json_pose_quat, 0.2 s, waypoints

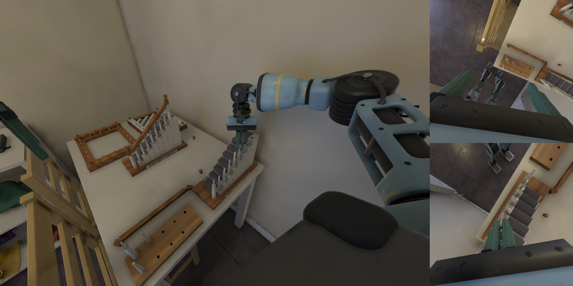R 531 -363 228, -24 12 -96, 47 88 -1, 6. L 439 176 451, 0 0 -100, 47 -88 0, 110. Base. Head -29 38. Camera 174 -42 606, 69 -39 -62, -49 -87 0
{"right": {"position": [0.531, -0.363, 0.228], "rotation": [0.130, -0.243, -0.961, -0.028], "gripper": 0.006}, "left": {"position": [0.439, 0.176, 0.451], "rotation": [0.002, -0.971, -0.240, 0.001], "gripper": 0.110}, "base": [0.000, 0.000, 0.000], "head": [-0.512, 0.663]}

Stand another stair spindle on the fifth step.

{"right": {"position": [0.531, -0.363, 0.225], "rotation": [0.131, -0.243, -0.961, -0.029], "gripper": 0.019}, "left": {"position": [0.440, 0.175, 0.451]}}
